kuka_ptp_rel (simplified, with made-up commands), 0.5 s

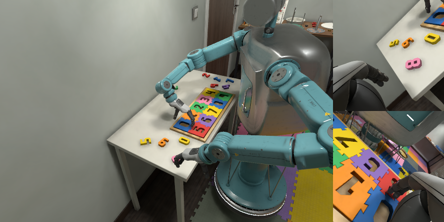R joints 78 6 -84 61 107 -86 -100, 446 10 36, -1 3 -100, -87 49 2, 96, tips 15 -10 124, 21 102 125, 4 103 125. L joints 51 98 -64 124 80 -30 2, 409 381 104, 0 1 -100, -88 48 0, 96, tips 15 12 123, 21 -106 124, 4 -106 125. Torso joints 236. Base. Camera 430 874 766, 10 -79 -61, -100 -7 -7

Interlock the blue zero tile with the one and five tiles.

R: PTP_REL {A1 -0.25, A2 -1.04, A3 0.17, A4 -3.25, A5 -0.23, A6 -0.59, A7 -2.17}
